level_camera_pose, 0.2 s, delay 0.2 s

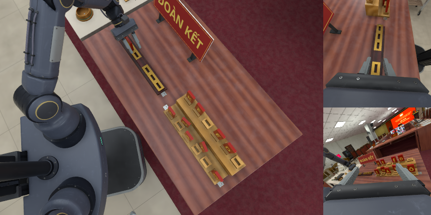R -50 593 -184, 47 7 88, 80 39 -45, 110. L -153 794 507, 38 76 -52, -81 1 -58, 36. Camera 894, -3 97 26, 100 3 0
R488648204547507588580539455110 L462699377538576448419501442036

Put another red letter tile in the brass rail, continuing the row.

L476694355539577449420500440036
